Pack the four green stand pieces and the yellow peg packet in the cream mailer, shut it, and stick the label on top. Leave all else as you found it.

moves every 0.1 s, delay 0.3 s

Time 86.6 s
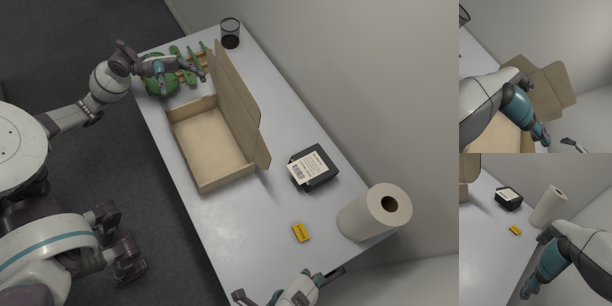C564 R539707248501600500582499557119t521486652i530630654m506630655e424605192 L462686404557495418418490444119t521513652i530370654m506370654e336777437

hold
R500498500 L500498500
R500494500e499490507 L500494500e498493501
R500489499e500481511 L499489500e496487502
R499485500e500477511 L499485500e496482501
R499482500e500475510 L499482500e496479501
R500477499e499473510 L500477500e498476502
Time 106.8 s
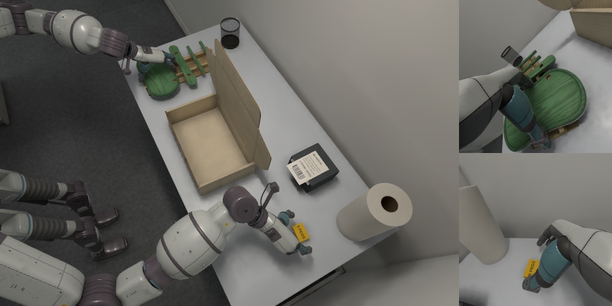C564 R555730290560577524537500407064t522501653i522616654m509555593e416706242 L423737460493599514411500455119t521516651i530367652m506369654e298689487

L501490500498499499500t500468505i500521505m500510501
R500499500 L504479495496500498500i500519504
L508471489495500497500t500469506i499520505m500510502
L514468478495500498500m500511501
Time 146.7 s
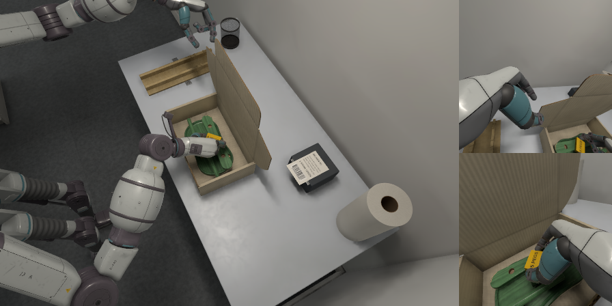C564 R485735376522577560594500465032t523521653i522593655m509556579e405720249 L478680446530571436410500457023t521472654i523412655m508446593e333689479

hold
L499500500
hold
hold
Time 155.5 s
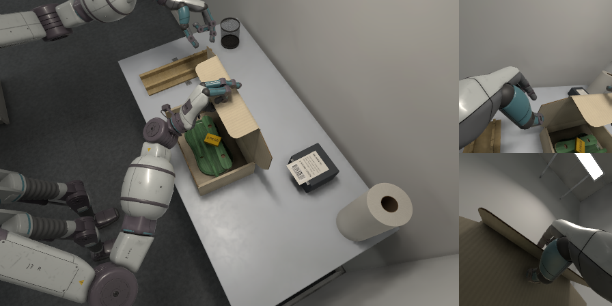C564 R504674383591528530525404511031t521522654i522593655m509554592e424702251 L478679446530571436410500457023t521472654i523412655m508446593e333689479

R505492503492499517500t501512498i502487498m500500496
R505493503492499518500t501500500i500501500m500500501e518475507
R504492501492500517500t500497501e518475508
R498488498494500514500e515478506
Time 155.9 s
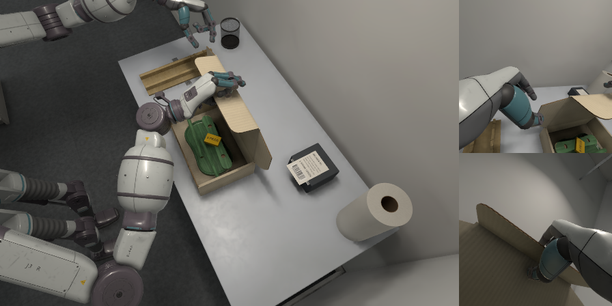C564 R506671384581553525549416522020t522529653i523585654m509554591e431694253 L478680446530571436410500457023t521472654i523412655m508446593e333689479

R490484496496500511500e511482503
R480476491497500506500t500499500e507485498
R474473487499500503500e504487493
R474474486501499505500
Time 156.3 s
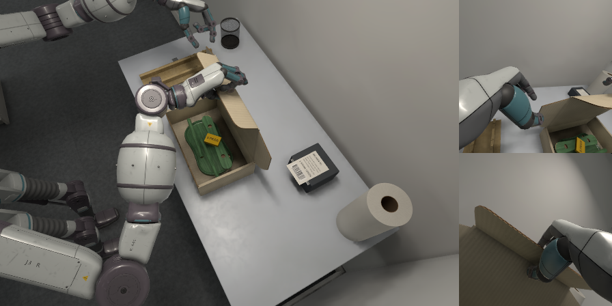C564 R504667383568571520565430529025t522527654i522590655m509554593e437684255 L478680446530571436410500457023t521472654i523412655m508446593e333689479

R479476486503497508500
R488481483505496512500
R496487478507495516500
R504491470508495517500
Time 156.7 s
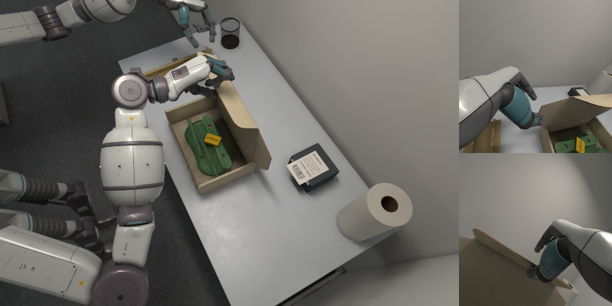C564 R493656378561576522569435530026t522526654i522590655m509554593e439679251 L478679446530571436410500457023t521472654i523412655m508446593e333689479

R511494461508495517500e486483455
R517497453507494516500
R522500449507495515500
R527504450508495514500
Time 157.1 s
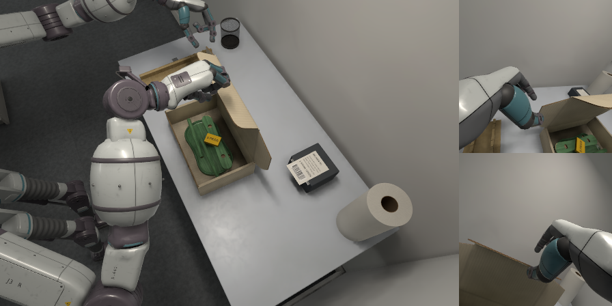C564 R493652366540585535581450530026t522526654i522590655m509554593e435673237 L478680446530571436410500457023t521472654i523412655m508446593e333689479

R531507452508495514500
R536510456507496514500
R539514461507496514500
R543520469508495515500
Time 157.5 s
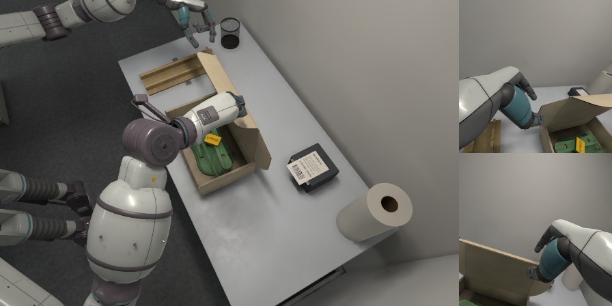C564 R503653344518587547588465532026t522526654i522590655m509554593e425666216 L478679446530571436410500457023t521472654i523412655m508446593e333689479

R544526475508495516500
R542533483508496516500
R537537489507496515500
R527538493506496513500
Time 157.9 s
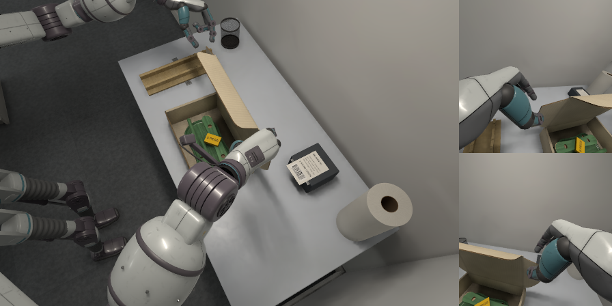C564 R520661330494582557592481536026t522526654i522590655m509554593e424666215 L477679446530571436410500457023t521472654i523412655m508446593e333689479

R517534496505497511500
R508525498503498507500e504507510
R503515499502499504500
hold
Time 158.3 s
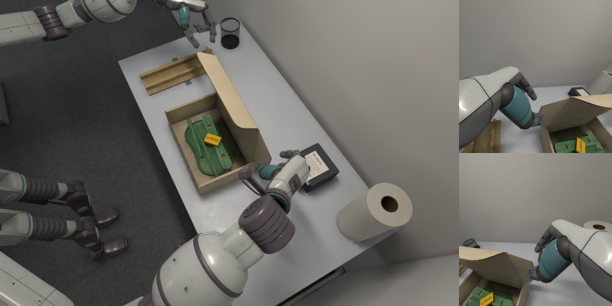C564 R532676327474573564591497541026t522526654i522590655m509554593e428673225 L478680446530571436410500457023t521472654i523412655m508446593e333689479

R500501500
hold
hold
hold
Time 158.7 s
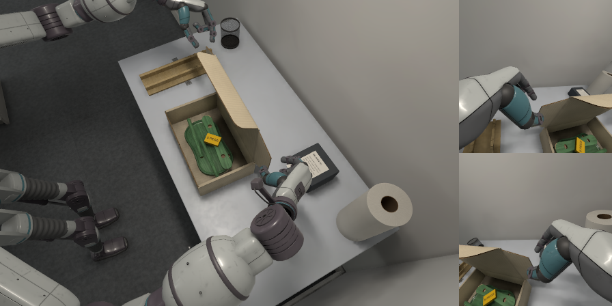C564 R532680327471570565591499542026t522526654i522590655m509554593e429674226 L478679446530571436410500457023t521472654i523412655m508446593e333689479

hold
R499503503t500503500i500499500 L501503498t500497500i500502500
R497506506t500506500i501496500 L502507495t500494500i500505500
R496511511499500501500 L504512490499501500500
R495514514t499505500i500496500 L505515487t500495500i501505500
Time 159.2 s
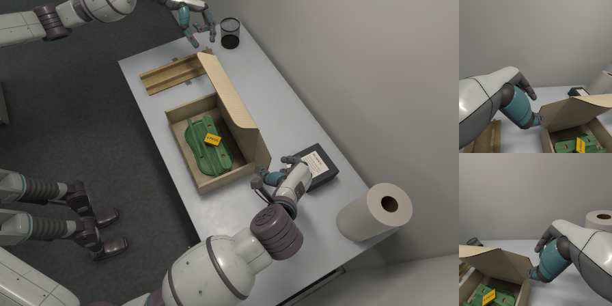C564 R532680327471570565591499541026t522526654i522590655m509554593e429674226 L478680446530571436410500457023t521472654i523412655m508446593e333689479

R494516515t500505499i500496500 L506517486t500495500i501505500
R493515513t500505499i500496500 L506515486t500495500i501505500
R495511510t500504500i500496500 L504511489t500495500i500505500
R497507506i500496500 L503507493t500495500i500505500
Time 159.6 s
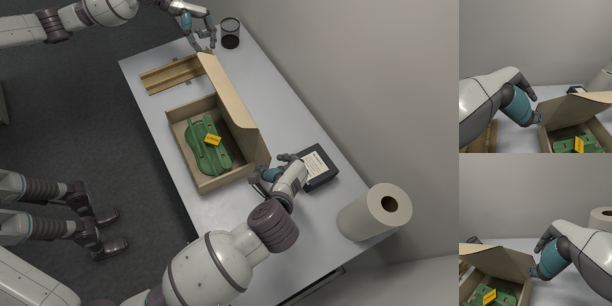C564 R530685332471571564591500541017t521533654i523586655m509554593e428677228 L479685441529570435409500458014t522466654i523418655m508446593e334693476

R498504503t500502500i501496500 L501504497t499495500i500505500
Rt500504500i501496500 L500502499t499495500i500505500
Rt500504500i501496500 Lt500495500i501505500
Rt500504500i500496500 Lt500494500i500505500
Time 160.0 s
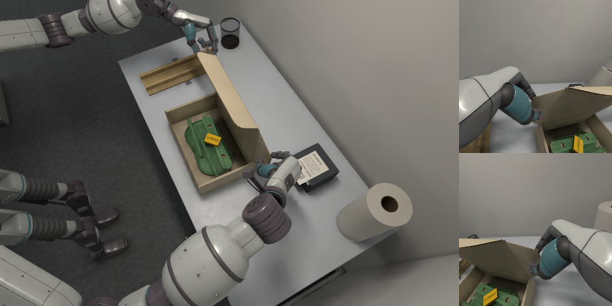C564 R529689336471571564591500541010t522537653i523581655m509554593e428679229 L481689437529570435409500458004t522459654i524424655m508446593e335695474

R500500500t500504500i500496500 Lt500494500i501505500
Rt500504500i500496500 Lt500494500i501505500
Rt499504500i500496500 Lt500498499i500502499
Rt499504500i500496500 Lt501494498i501506498m500500498
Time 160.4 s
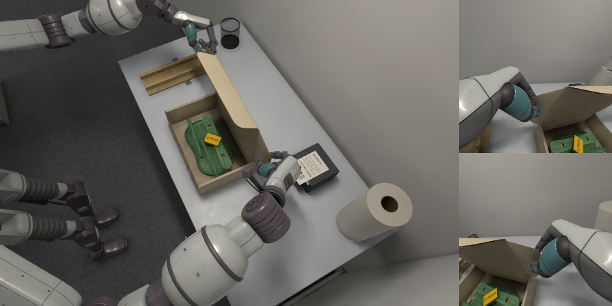C564 R529690336471571564591500541003t522541653i524576655m509554593e428679229 L481690437530570435409500458000t521453654i524430655m508446593e335695474

Rt500504500i501496500 Lt501490496i502510496m500501496
Rt500504500i500496500 Lt501487495i502513495
Rt500504500i500496500 Lm500500496
Rt500499500i500495500 L500499500m500500496
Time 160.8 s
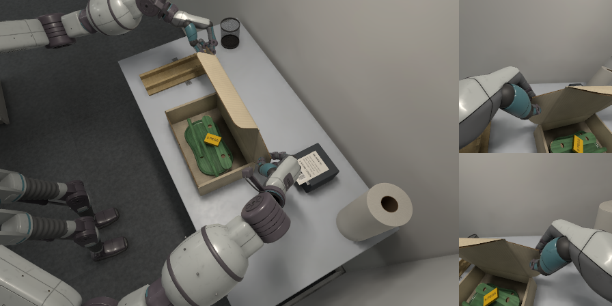C564 R529690336471571564591500541000t521546653i524571655m509554593e428679229 L481690437529570435409500458000t521451653i525431655m508446592e335695474

Rt500503499i500497499 Lm500500496
Rt501508497i501493497m500500497 Lm500500496
Rt502514495i502490495m500499496
L500498500m500500496
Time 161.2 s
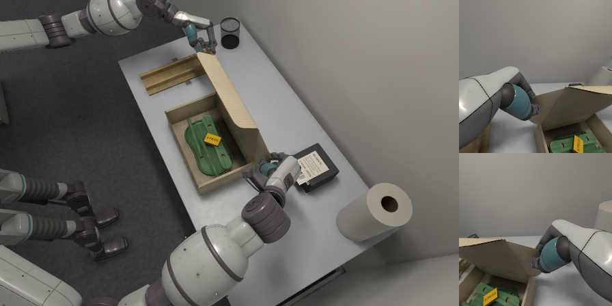C564 R529689336471571564591500541000t521548654i524569656m509554593e428679229 L481690437529570435409500458000t521450653i525432655m508446587e335695474

Rt501513496i502489496m500500496
Rt501512496m500500496 Lm500499497
Rm500500496
Rt501511496i502488496m500500496
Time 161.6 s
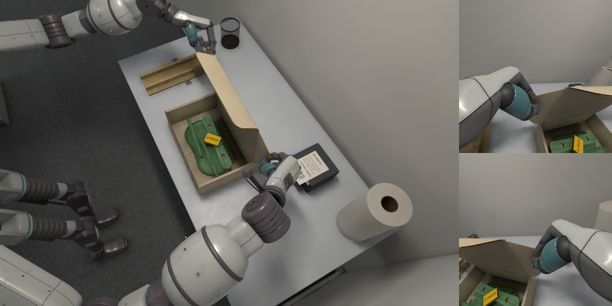C564 R529690336471571564591500541000t522550653i525568654m509553589e428679229 L481690437530570435409500458000t521450653i525432655m508446582e335695474

R499500499500501500500 L499500500500499500500m500499498
R497500499500504500500m500500496 L497500499500496500500
R495500498500510500500 L494499498501490500500
R491499497500515500500m500501497 L492499496501485500500
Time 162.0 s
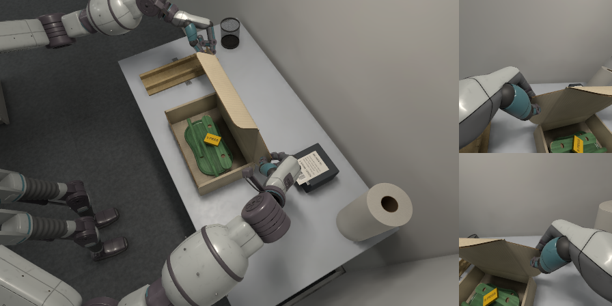C564 R529690336471571564591500541000t521550653i525568655m509554584e427679228 L481690437530570435409500458000t521450653i525432655m508445580e335695474

R489499496500517500500 L491499494500483500500
R489499496500518500500 L490499493500482500500
R489500498500518500500m500501499 L491499493500481500500
R488501500500519500500 L492501492500481501500
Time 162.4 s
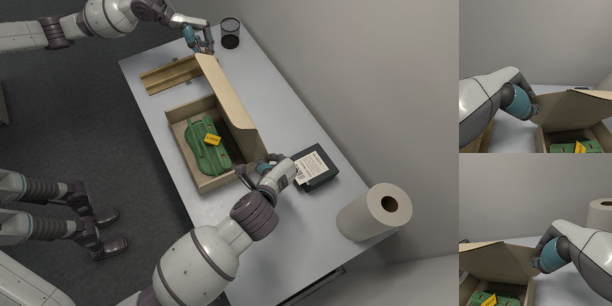C564 R526690335482571568597501525000t521550653i525568655m509554580e422678220 L479690436540571442418500443000t521450653i525432655m508444578e331699473

R488501500500519500500 L493501490500482501500t504488497e507513486
R487500501500518500500 L493500489501482500500e510512485
R486500503500518500500 L494500487501481500500e514512481
R486500505500519500500t504509497i502487495 L494500485500481501500
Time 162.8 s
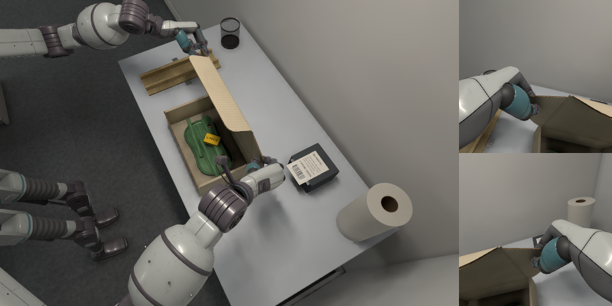C564 R523690334502571570600500497000t520551652i525568655m509556579e417678213 L476690434555571455437499422000t519449652i525432655m508444578e331705467

R486500506500519500500 L495500484500482501500t505492497
R485502508500518501500e503518517 L496501482501482501500
R483502512500517501500e506518521 L498501478501483501500
R481501515499514500500 L499501474500486501500
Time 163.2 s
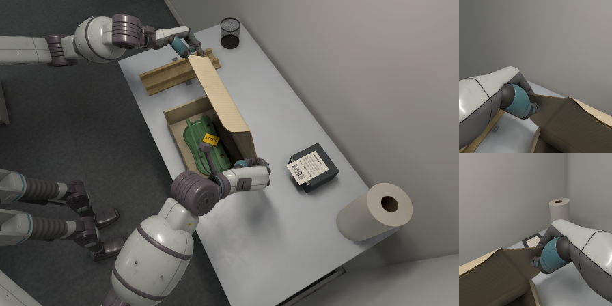C564 R518689334522571567595500469000t519552651i525570655m509556579e415683215 L473689431565570472462499408000t519447652i524429655m508444578e337711459

R478501520500510500500 L501501469500490500500
R476502526500505499500 L504501464501495499500e520504477
R476506523502501496500 L501505466503499496500e507506485
R476511512504500491500 L493511474505500491500e488513493
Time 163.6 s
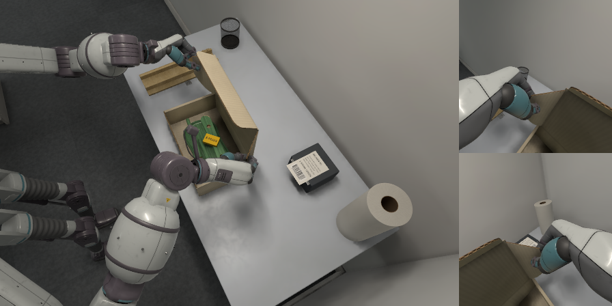C564 R513689337536570561586500449000t521551652i524569655m509556579e417689221 L472689425570571487483499402000t521448652i524430655m508444578e344714451

R473517502506499487500 L484517478506501487500e471519499
R473522497507498485500 L480522481507502485500e461521503
R475525496508497484500 L480526484508503484500t497488496i503518495e457520504
R478529496509497484500t497512496 L482529486508503483500e457518504
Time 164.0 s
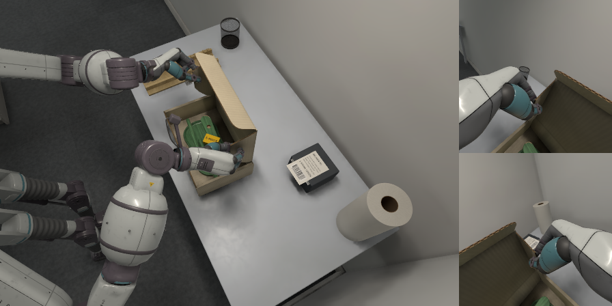C564 R504691344546565560582495443000t525548653i524572655m509556579e414696226 L471691413576565495489505401000t525451653i524428655m508444578e347717444

R479533496508497485500e457522485 L484533487507503484500e458516502
R480538496508498485500e455525491 L485539487507503484500e460514500
R484542495507498486500e455526496 L486543490507503486500e463511500
R488546494506497488500e455527501 L488547495506503489500e468508501
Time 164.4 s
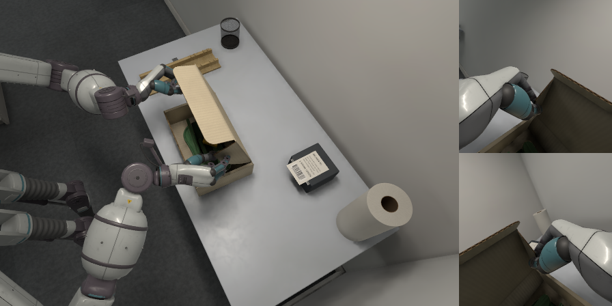C564 R493700340561541567578479442000t525547653i524573656m509556579e393707215 L461699408591541503494521402000t525452654i524427656m508444578e325727445

R493540494504497491500e457527507 L492541498504503492500e476504502
R498531495502498495500e462525512 L495531500502503495500
R501518497501499498500e475517510 L498518502501503498500
R501511500e490507504
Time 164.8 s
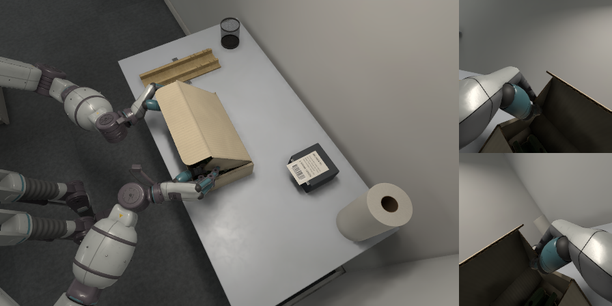C564 R486715336568520571573468440000t521547653i524573656m509556579e373719216 L454715405598521506499532405000t522452654i524427656m508444578e312731444

R502506501e499501500 L503506499
Re501498499
hold
hold
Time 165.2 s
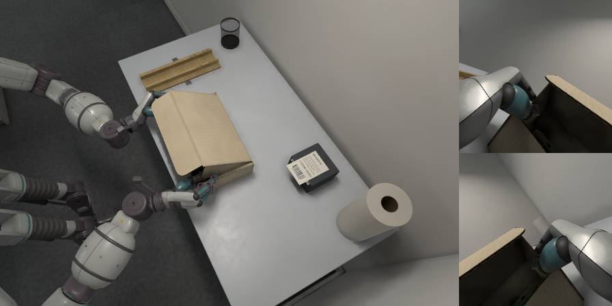C564 R485720335568515571572466439000t520548653i524573656m509556579e366724219 L452719406599515505499533406000t521452653i524428656m508444578e309731445

hold
Rt501506499i501491498 Lt500494498i501509497
R502503502t501500500i500499500 Lt501500500i500501500
Rt500499500i500501500 Lt500501500i500499500
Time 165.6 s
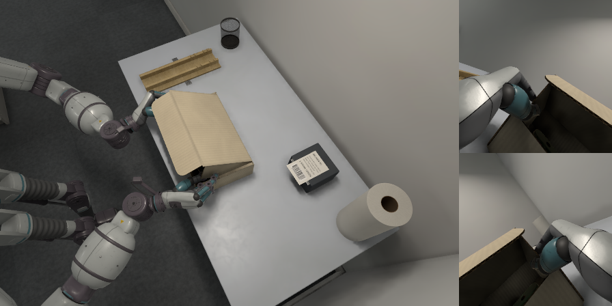C564 R485720334568515572572466439000t520548653i524573656m509556579e366724219 L452720406599515505499533406000t521452653i524427656m508444578e309731445

R502502501 L502503499
R500502500t500500499i500500499 L500502499t499501500i500500499
R497502498t500499500i500500499 L497501498t500501500
R491500496t500495500i500504500m500500501 L491499496t500505500i500496499m500500501
R486497493500499501500t500491500i499507499m500501504 L486497494t500508500i499495499m500500502
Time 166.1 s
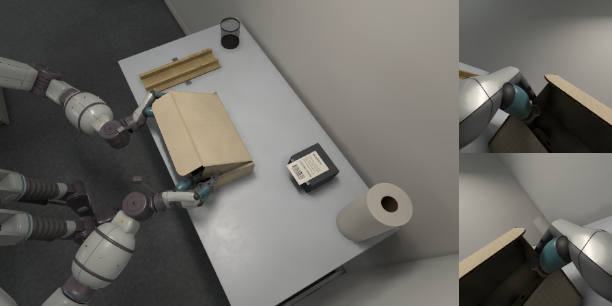C564 R485720335568516572572466439000t520546653i524575656m509556579e366723219 L452720406599516504498533406000t522454654i524425657m508444578e309731445

R483496488499498503500t501488500i499509499m500500506e486491483 L481496494499502502500t500508500i499495498m500501509
R482495484497496505500t501488500i498510498m500499506e484486477 L478496497498505504500m500501506
R485492481494492506500t501488500i499509500m500496507 L480496504497509506500i500500499m500501509
R487489481492489507500t501488500i499509500m500498506 L484494511496513508500i500502501m500500507e478474540
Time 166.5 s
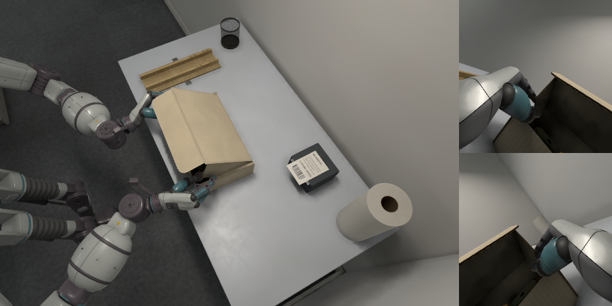C564 R481719332567518572573467441008t520540653i523581655m509556581e362721214 L448719404598517503497533406007t521459654i523419656m508445580e305731446

R484482483489488506500t500488500i499509500m500500506e513441452 L486488513498515509500m500500506e479464548
R479475485487488505500t500489500i499510500e506443458 L487483513500516509500
R477465488486488502500i500506500e505441462 L490476515501517508500
R480459491486488501500t500496500e509438467 L496473518503517508500m500500501
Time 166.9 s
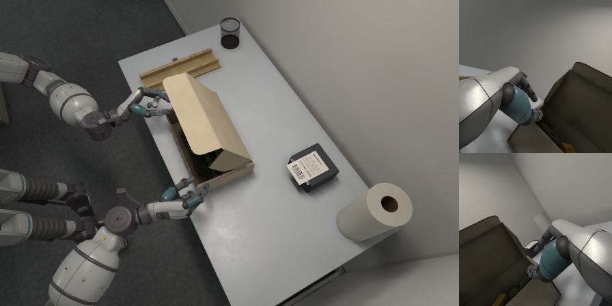C564 R473716324555531578583469454027t522525653i522592654m509553590e363702195 L439717405595527487480527406010t521463654i523419655m509446591e295721461

R489457495487490500500e516440475 L508474521504515507500
R498460498488491500500e526435481 L518480523504514506500
R507459502488492500500e537425487 L528484524504513505500
R513456507487493500500 L537486526503512505500
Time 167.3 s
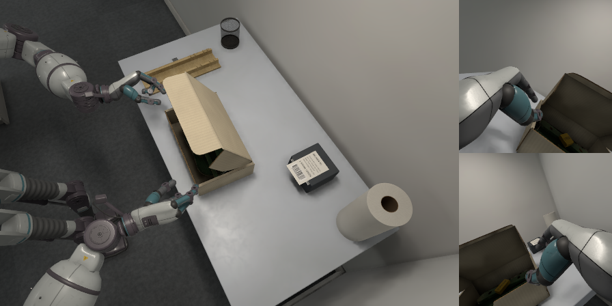C564 R464700320540549578590465476040t521516653i522600654m509554593e367676181 L436707411586539466454526415010t521463654i523420655m509446593e291700481

R517455513487494500500 L543489526503512505500
R520457520486494500500 L547492525503511505500e531469513
R520461526486495500500 L549494522503510504500e537469511
R517470531487496500500e549432529 L547497517503509504500
